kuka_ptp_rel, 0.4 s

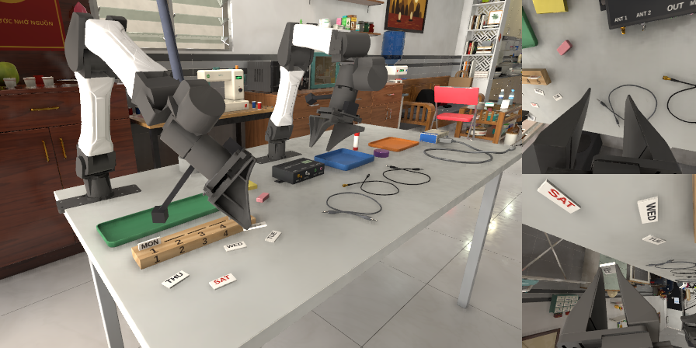R joints 12 22 98 19 64 -45, 534 -148 857, 48 56 -68, -85 47 -23, 19. L joints 11 22 78 77 72 -5, 384 186 909, -1 -32 -95, 29 91 -30, 49. Camera 945 -405 1114, -77 55 -33, 58 81 -1

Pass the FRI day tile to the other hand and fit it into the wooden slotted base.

R: PTP_REL {A1 3.60, A2 -11.90, A3 15.18, A4 -6.06, A5 -4.02, A6 -11.19}
R: GRIP(8.8)
L: PTP_REL {A1 4.73, A2 0.27, A3 -0.74, A4 -2.20, A5 -8.80, A6 -2.63}
L: GRIP(40.0)
